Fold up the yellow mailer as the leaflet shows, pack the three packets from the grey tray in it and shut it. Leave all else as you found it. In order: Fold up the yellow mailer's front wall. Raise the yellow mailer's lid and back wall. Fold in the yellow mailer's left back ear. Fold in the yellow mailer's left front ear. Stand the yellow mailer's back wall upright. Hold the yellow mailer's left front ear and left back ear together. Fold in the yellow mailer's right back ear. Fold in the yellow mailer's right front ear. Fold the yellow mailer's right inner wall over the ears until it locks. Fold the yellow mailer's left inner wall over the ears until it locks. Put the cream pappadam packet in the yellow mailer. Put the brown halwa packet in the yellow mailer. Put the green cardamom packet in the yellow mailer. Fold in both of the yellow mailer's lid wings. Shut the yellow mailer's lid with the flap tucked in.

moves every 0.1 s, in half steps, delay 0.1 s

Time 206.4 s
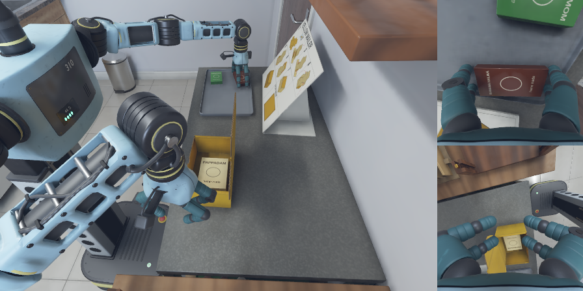C546 R479604309500600500403500526036t519474610i519526611m481526611r481474610e420573264 L520652510500600500485500599112t518568630i519432630m481432630r481569629e448587484

Lr500496502
Li500501500m500507501r500496501
Lt500501500r500501500
Li500503501m500502501r500499501
Lt500491503i500517504m500514505r500485505
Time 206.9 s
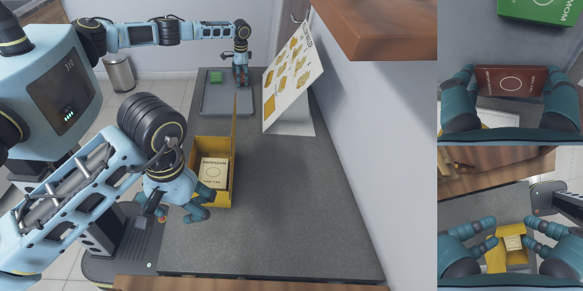C546 R479604309500600500403500526036t519474610i519526611m481526611r481474610e420573264 L520652510500600500485500599112t518568630i519435631m481436631r481568630e448587484

Lt500481505i500531505m500528506r500470507
Lt500475505i500540503m500540504r500459505
Li500540502
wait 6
L497496498
L497490498
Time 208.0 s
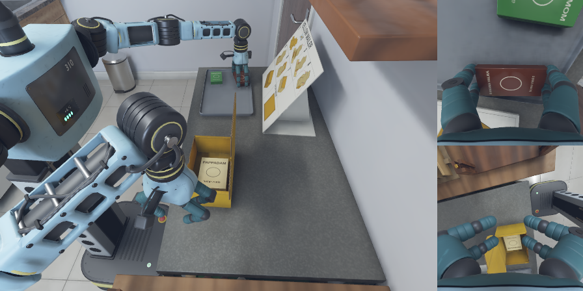C546 R478604309500600500403500526036t519474610i519526611m481526611r481474610e420573264 L520652510500600500485500599110t518565631i519439632m481438632r481565631e448587485

L497480498e498488503
L496466499e494480508
L492446494
L488420485
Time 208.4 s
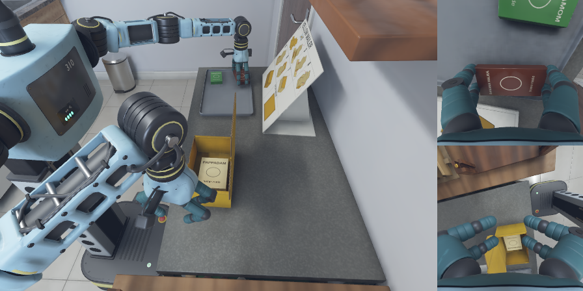C546 R479604309500600500403500526036t519474610i519526611m481526611r481474610e420573264 L520649510500600500485500599110t518565631i519438632m481438632r481565631e448585486

L480414455500504500500
L467426413500508500500
L456448376500510500500
L449464357500512500500
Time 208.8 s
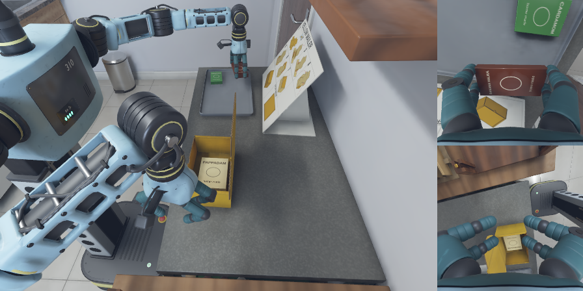C546 R479604309500600500403500526036t519474610i519526611m481526611r481474610e420573264 L517636501500600501488499599110t518565631i519438632m481438632r481565631e441581493

L449474350499512502500
L449478347496514502500e494496506
L450480346496514502500e504496498
L449478347496514502500
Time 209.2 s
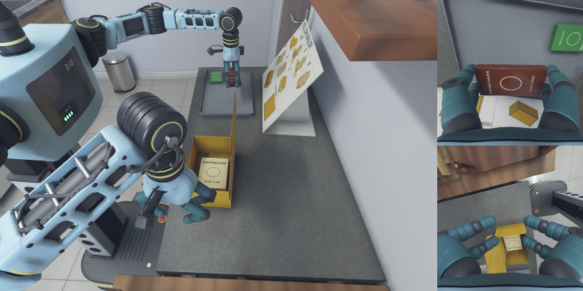C546 R479604309500600500403500526036t519474610i519526611m481526611r481474610e420573264 L508631474501600501495499600110t518565631i519438632m481438632r481565631e435581498

L449478347497514501500
L449478347497514501500
L451480347497512501500
L454482346499512502500
